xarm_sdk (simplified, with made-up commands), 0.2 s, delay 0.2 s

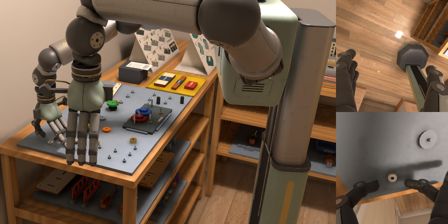R 674 -110 33, -3 1 -100, -87 49 3, 42, tips 0 -31 129, 23 101 131, 0 29 131, -23 102 130. L 447 394 326, 0 0 -100, 0 -100 0, 126, tips 0 76 145, 23 -74 147, 0 -74 147, -23 -74 147. Base. Camera 292 1231 806, -2 -90 -43, -100 -1 6
right.set_servo_cartesian([674.2, -110.1, 32.7, 178.3, 0.0, -119.3])
right.set_gripper_position(284)
right.move_thumb(0.0, -31.1, 128.7)
right.move_index(23.0, 100.9, 130.8)
right.move_middle(0.0, 28.8, 130.6)
right.move_ring(-23.0, 102.3, 129.5)
left.set_servo_cartesian([447.3, 393.7, 326.1, -180.0, 0.1, 0.0])
left.set_gripper_position(850)
left.move_thumb(0.0, 75.7, 144.9)
left.move_index(23.0, -74.0, 146.6)
left.move_middle(0.0, -74.0, 146.6)
left.move_ring(-23.0, -74.0, 146.6)
base.move(0.0, 0.0, 0.0)

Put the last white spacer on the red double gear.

right.set_servo_cartesian([675.6, -110.7, 32.0, 178.6, 0.2, -119.5])
right.set_gripper_position(285)
right.move_thumb(0.0, -30.4, 128.8)
right.move_index(23.0, 102.7, 129.7)
right.move_middle(0.0, 28.4, 130.2)
right.move_ring(-23.0, 102.2, 129.6)
left.set_servo_cartesian([447.1, 392.7, 326.5, -180.0, 0.2, 0.0])
base.move(0.0, -0.1, 0.0)
